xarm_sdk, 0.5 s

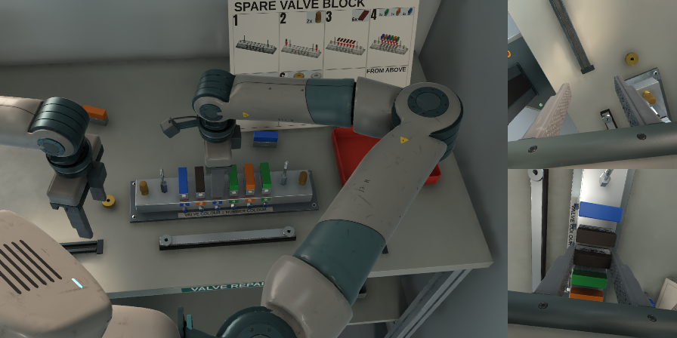R 517 -226 873, 0 0 -100, 100 0 0, 54. L 429 12 919, -1 0 -100, 96 -27 -1, 70. Base. Camera -112 -177 1854, 55 -11 -83, -11 -99 5
right.set_servo_cartesian([516.5, -225.6, 872.8, -180.0, -0.1, 89.7])
right.set_gripper_position(355)
left.set_servo_cartesian([428.9, 11.9, 919.2, -179.6, 0.2, 74.4])
left.set_gripper_position(463)
base.move(0.0, 0.0, 0.0)

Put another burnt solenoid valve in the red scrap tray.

right.set_servo_cartesian([518.6, -237.1, 941.5, -179.9, -0.1, 89.7])
right.set_gripper_position(294)
left.set_servo_cartesian([582.9, 24.2, 893.7, -179.9, -0.1, 28.5])
base.move(0.1, 0.1, 0.0)
